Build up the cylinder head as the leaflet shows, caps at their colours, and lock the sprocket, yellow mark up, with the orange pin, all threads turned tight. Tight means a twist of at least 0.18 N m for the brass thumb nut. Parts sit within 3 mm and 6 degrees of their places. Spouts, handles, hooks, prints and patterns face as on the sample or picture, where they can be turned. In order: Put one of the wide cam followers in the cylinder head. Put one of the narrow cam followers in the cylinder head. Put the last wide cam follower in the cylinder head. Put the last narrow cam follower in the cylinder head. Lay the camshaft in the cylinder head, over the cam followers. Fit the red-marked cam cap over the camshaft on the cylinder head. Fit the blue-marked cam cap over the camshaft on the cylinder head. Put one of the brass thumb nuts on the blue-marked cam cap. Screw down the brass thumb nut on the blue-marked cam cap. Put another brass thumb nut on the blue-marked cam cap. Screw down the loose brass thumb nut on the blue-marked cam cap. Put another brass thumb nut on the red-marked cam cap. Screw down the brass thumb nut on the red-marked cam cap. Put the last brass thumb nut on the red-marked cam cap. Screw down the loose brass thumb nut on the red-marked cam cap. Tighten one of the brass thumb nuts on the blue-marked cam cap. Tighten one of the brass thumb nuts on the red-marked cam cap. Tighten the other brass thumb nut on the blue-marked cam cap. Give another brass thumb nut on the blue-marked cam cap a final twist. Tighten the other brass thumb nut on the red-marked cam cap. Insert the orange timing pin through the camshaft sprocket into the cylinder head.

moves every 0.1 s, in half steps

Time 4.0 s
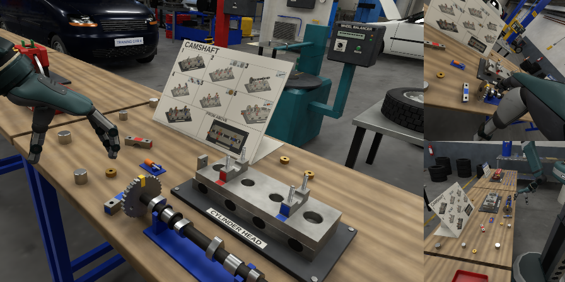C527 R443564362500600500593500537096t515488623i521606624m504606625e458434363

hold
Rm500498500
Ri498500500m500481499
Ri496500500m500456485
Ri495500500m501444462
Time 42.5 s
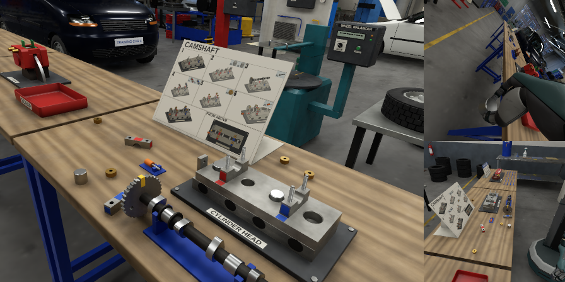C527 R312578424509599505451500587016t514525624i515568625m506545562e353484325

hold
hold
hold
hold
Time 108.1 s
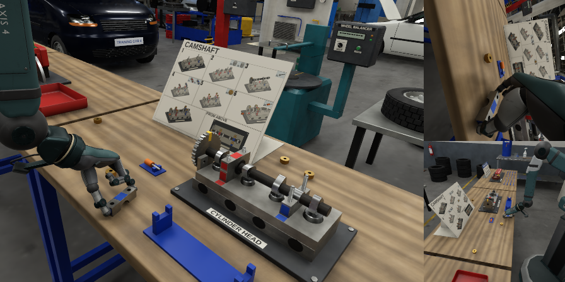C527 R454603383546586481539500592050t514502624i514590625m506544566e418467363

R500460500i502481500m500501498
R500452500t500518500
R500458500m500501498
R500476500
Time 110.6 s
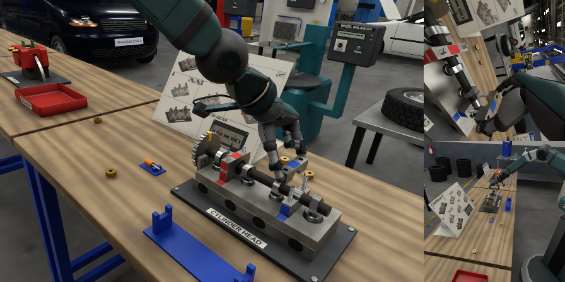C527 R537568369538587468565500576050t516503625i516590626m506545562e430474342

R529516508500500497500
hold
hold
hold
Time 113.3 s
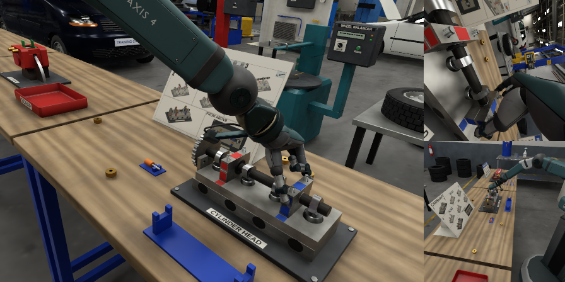C527 R542581370538587468565500576058t515497624i516595625m506545563e434486343

R500486500m500498508
R500462500m500500507
R484444499500502503500t500512500i500488500m500500506
R452442496505504506500
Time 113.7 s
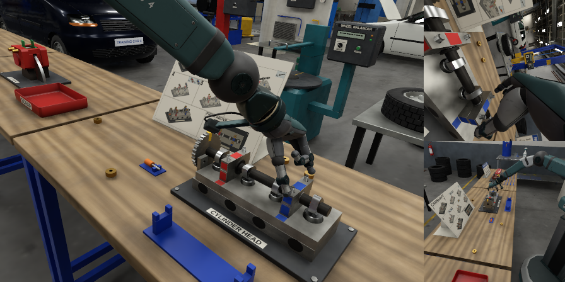C527 R541574370537587468566500576056t515498624i515595626m506543573e432480343

R428452498510510510500t500512500i500489500
R416470505516516516500t500511500i500489500
R416486512519522521500t500511500i500488500
R420498517521524522500t500510500i500489500
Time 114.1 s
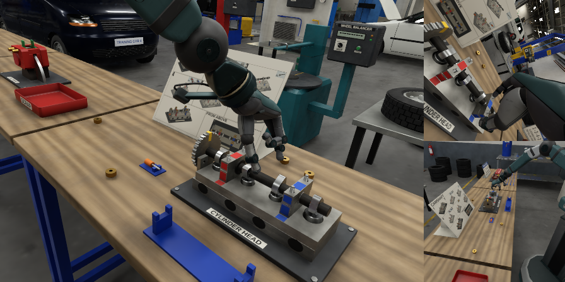C527 R524567371525593474573499568032t515514625i515579626m506543575e425463342

R425504520522526521500t500501500i500498500
R426506522522526518500t500506499i500493499m500500498
R426510522523526516500t500502500i500498500m500501500
R427512524521526515500t500504500
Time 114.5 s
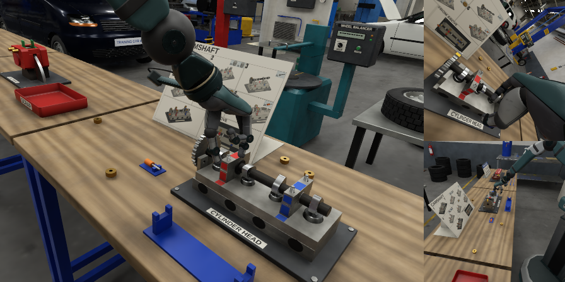C527 R507568376509599486585499552022t515520624i515571625m506543573e419455343

R428514526522526513500t500504500i500496500m500501500
R426516526524526512500t500501500i500501500m500500501
R424520525524526512500
R424520525525526510500m500499500
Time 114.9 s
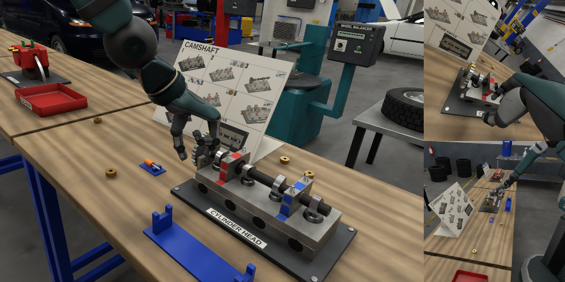C527 R491572382500600503594499535021t515522624i516571625m506544575e415451346

R421522525526526508500
R420524527526524508500
R418528526527524507500
R417530525528524505500
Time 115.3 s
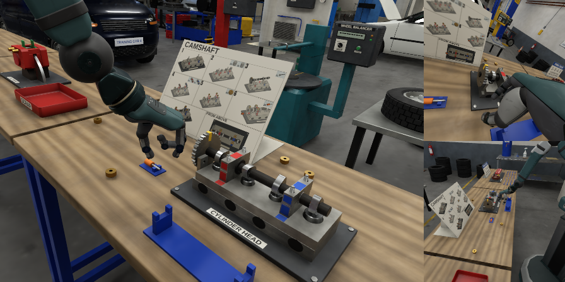C527 R474577388497597523599500517021t515521624i516573625m506543574e411449349

R417532525529522503500
R418534523532520503500
R418536523532518503500
R421538523533516501500
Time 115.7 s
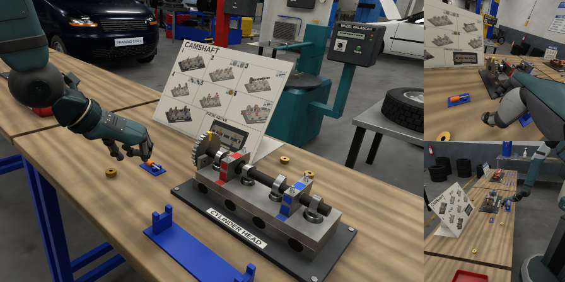C527 R459583392499591542600500503021t515521624i516573625m506543574e411452355

R423542522534514500500
R428548523536510498500
R440550524530506499500
R456548521523504499500
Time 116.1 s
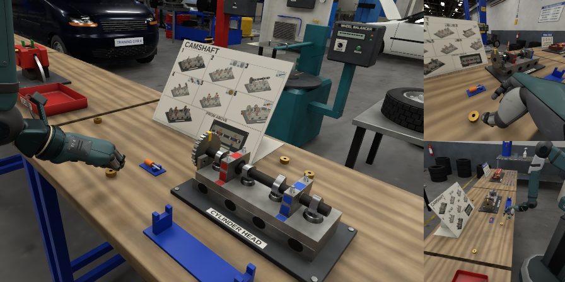C527 R442593398504576565600500493021t515521624i516573625m506543574e415467366

R475534514513502499500
R491516506506500499500
hold
R499500502
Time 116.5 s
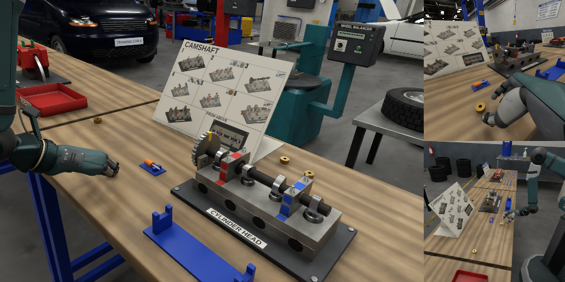C527 R439597400505572569600500493021t515521624i516573625m506543574e416474370

hold
hold
R505508513500498500500
R507516525500496500500
R508522527500496500500
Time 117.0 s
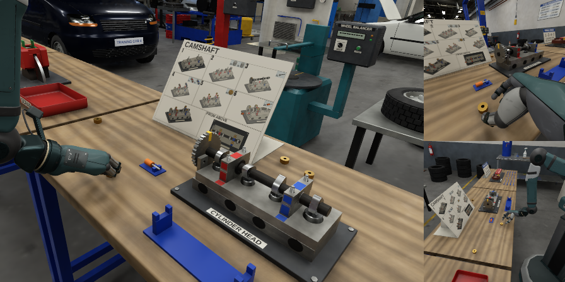C527 R440598402504572569600500494021t515521624i516573625m506543574e416476371

R506520523500496500500
R502518521
R502516518500498500500
R500512510500498500500
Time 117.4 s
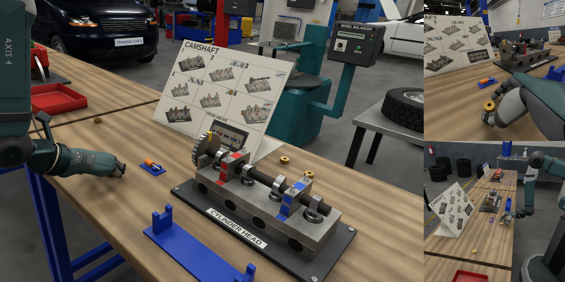C527 R441603407502572569600500497021t515521624i516573625m506543574e416480374

hold
hold
Rt500505500i500495500
hold
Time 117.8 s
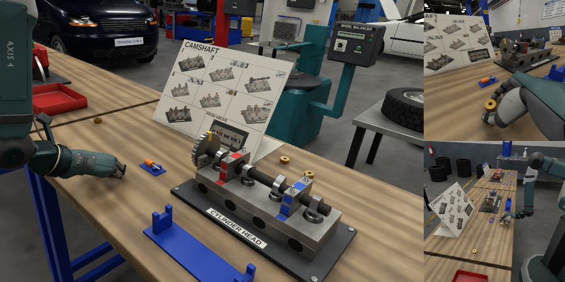C527 R441604408502572569600500497018t515523624i516571626m506543574e416480374

Ri500495500
Rt500504500i500495500
Rt500504500i500495500
Ri500495500
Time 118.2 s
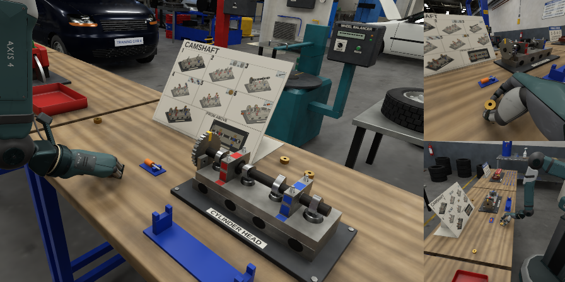C527 R441604408502572569600500497012t516528624i516566626m506543574e416480374

Rt499500500i500498500
Rt500506498i500493498m500500499
Rt501512497i502488496m500500497
Rt501516495i502485495
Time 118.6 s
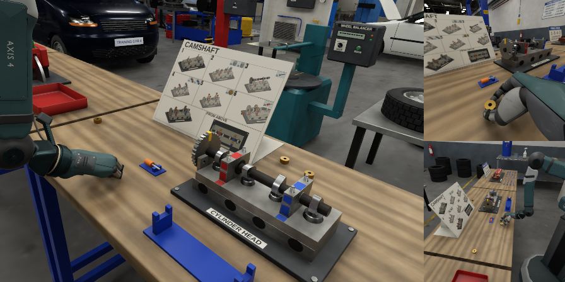C527 R441604408502572569600500497010t515528624i515564625m506543573e416480374

R500496500m500500497
R500472500t501516496i502486496m500500497
R500444500m500500497
R500426500m500500497
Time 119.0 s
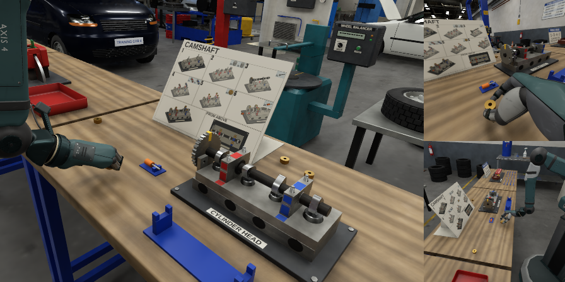C527 R441596408502572569600500497009t516529624i516564625m507543569e414474372

R500424500i502485495m500500497
R500432500
R499446502m500500497
R499470502
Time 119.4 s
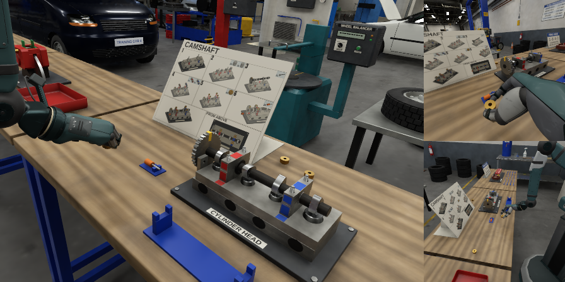C527 R441583408502572569600500497009t516529624i516563625m507543566e409460368

R499490502
Rm500501498
hold
hold
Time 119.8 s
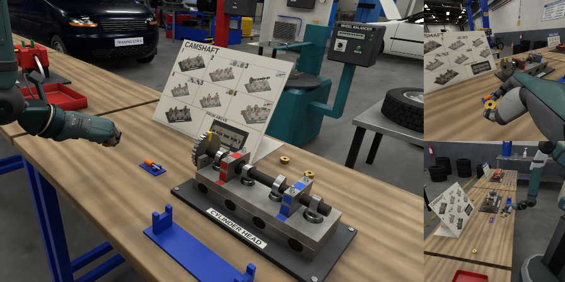C527 R441582408502572569600500497010t516529624i516563625m507544563e408459367

B508500495
B521500487
B535499477
R501502506 B546499469
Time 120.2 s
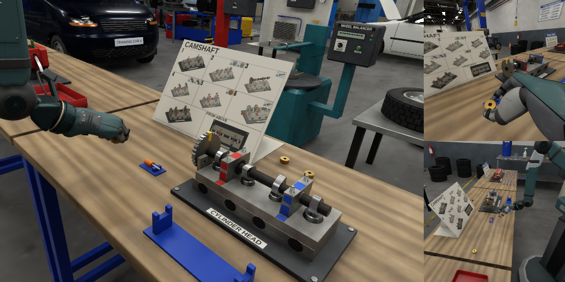C527 R446582414505572569600500492010t516529624i516563625m507544563e411459373

B555498464
R503500499 B560498461
B561498461
B557498464
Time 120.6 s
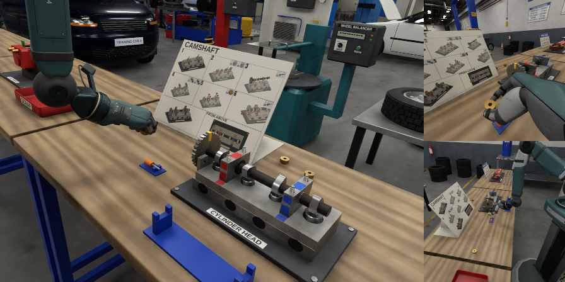C527 R461582428513572568598500481010t516529624i516563625m507544563e420459391

B550498468
B539499475
B526499484
R496498498 B512500493
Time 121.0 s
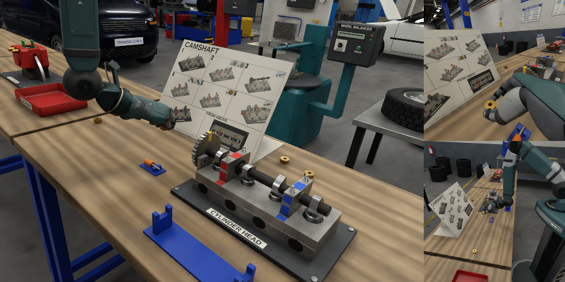C527 R470583435518572567597500475010t516529624i516563625m507544563e428459403

hold
hold
hold
hold
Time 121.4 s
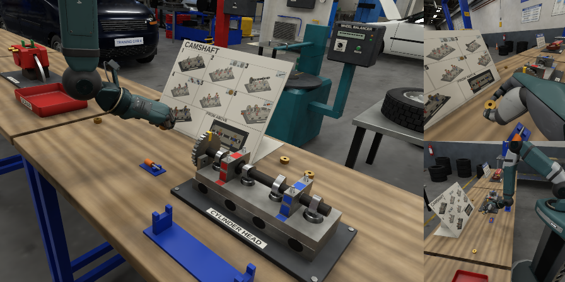C527 R469582435518572567597500475010t516529624i516563625m507544563e429459403

R516472492500504500500
R536444480500508500500
R558440468500512500500
R577450458500516500500
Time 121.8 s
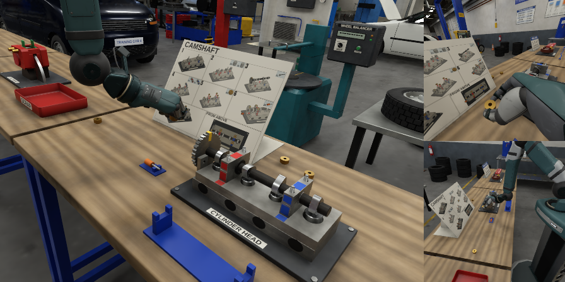C527 R479572431522572566595500468010t516529624i516563625m507544563e425451398

R587460449500518500500
R590466442500518500500
R588472438498518499500
R588476436498518499500
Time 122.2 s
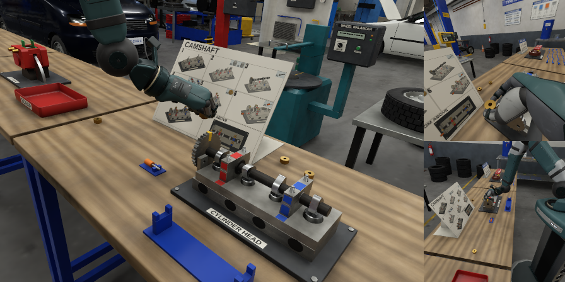C527 R498566419530572562590500456010t516529624i516563625m507544563e425448389

R588480432498518499500
R587484429500516500500
R586486427500516500500
R584490426498516499500
